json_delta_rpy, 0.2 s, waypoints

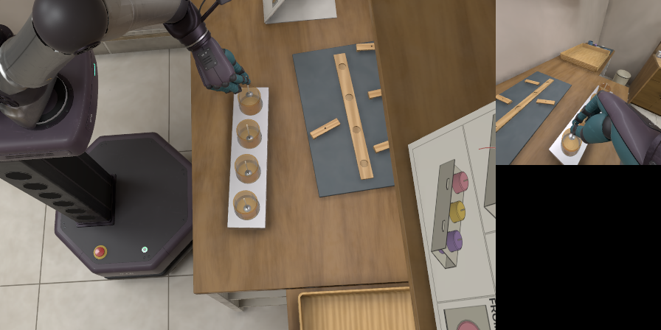R 491 52 962, 46 10 -88, 20 -98 0, 0, tips 15 39 125, 17 52 126, 7 44 71, -10 41 63, -21 39 57. Base. Camera 557 -516 2010, -6 33 -94, 100 -5 -8

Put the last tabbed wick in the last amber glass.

{"arm": {"position": {"x": 0.0, "y": 0.1, "z": -5.5}, "grip": 0.01, "thumb": {"thumb_x": 0.7, "thumb_y": 5.1, "thumb_z": -1.3}, "index": {"index_x": 0.5, "index_y": -3.9, "index_z": -1.1}, "middle": {"middle_x": 0.0, "middle_y": 0.0, "middle_z": -0.1}, "ring": {"ring_x": -0.1, "ring_y": 0.1, "ring_z": -0.3}, "little": {"little_x": -0.5, "little_y": 0.0, "little_z": 0.9}}, "base": {"forward": -0.1, "left": -0.2, "turn_left": 0.0}}
